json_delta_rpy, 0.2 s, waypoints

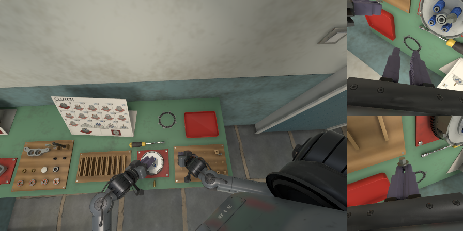R 265 -142 886, 50 -1 -87, 51 81 28, 4. L 341 9 978, 16 -70 -69, 61 62 -49, 22. Base. Head -39 69. Camera 203 -35 1803, 28 -23 -93, -64 -77 0

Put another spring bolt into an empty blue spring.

{"right": {"position": {"x": 23.1, "y": 10.2, "z": 19.3}, "rotation": {"roll": 11.5, "pitch": -8.0, "yaw": -10.4}, "grip": 0.00}, "left": {"position": {"x": 6.7, "y": -19.9, "z": 8.5}, "rotation": {"roll": -7.1, "pitch": 9.4, "yaw": 1.8}}, "base": {"forward": 0.1, "left": 0.0, "turn_left": 0.0}}
